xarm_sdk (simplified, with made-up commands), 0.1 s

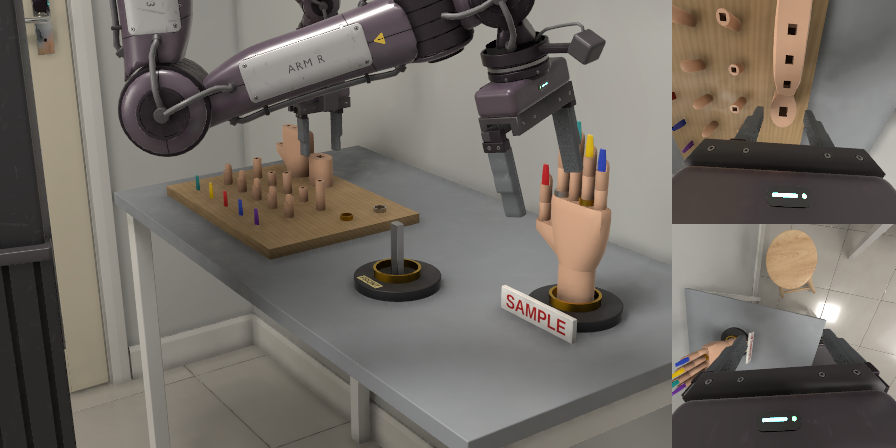R 449 -366 1025, 23 -8 -97, -85 -51 -16, 110. L 463 503 842, 0 0 -100, 97 24 0, 58. Base. Camera -64 -1261 1346, 28 90 -34, 95 -31 -2
right.set_servo_cartesian([449.2, -365.6, 1024.8, -170.7, -10.7, -60.7])
right.set_gripper_position(850)
left.set_servo_cartesian([462.6, 502.7, 842.4, -179.9, 0.2, 104.0])
left.set_gripper_position(446)
base.move(0.0, 0.0, 0.0)

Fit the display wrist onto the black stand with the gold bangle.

right.set_servo_cartesian([449.2, -365.7, 1024.8, -170.6, -10.6, -60.8])
left.set_servo_cartesian([462.0, 503.0, 836.8, -179.9, 0.2, 104.0])
